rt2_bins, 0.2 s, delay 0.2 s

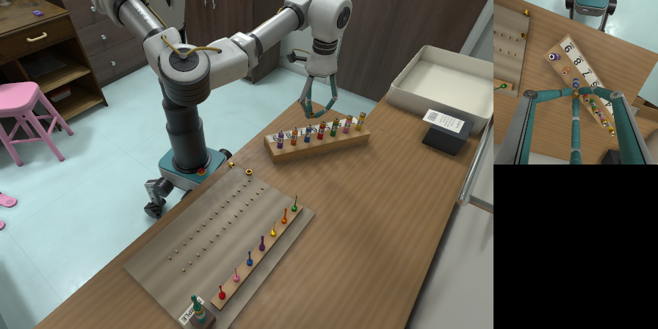R 569 -58 159, 0 0 -100, 40 92 0, 12, tips 0 -13 198, 11 6 199, -11 6 199. Base. Camera 724 -790 724, -31 60 -74, 89 45 -1

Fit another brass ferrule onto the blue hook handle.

0 128 128 121 129 129 128 238 128 128 128 128 128 128 128 128 128 128 128 128
